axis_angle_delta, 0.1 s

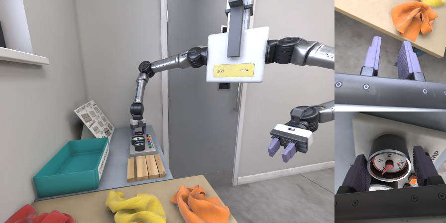R 272 -553 912, 0 0 -100, -91 42 0, 66. L 481 205 1054, 75 -43 -50, -50 -87 0, 29. Base. Camera 1034 122 1292, -84 -49 -22, -50 87 -1

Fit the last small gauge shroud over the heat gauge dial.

right position: 0.0 0.0 0.0; rotation: 0.45 0.89 -0.04 0.3; gripper: 7.0
left position: 0.0 0.0 0.0
base: 0.0 0.0 0.0
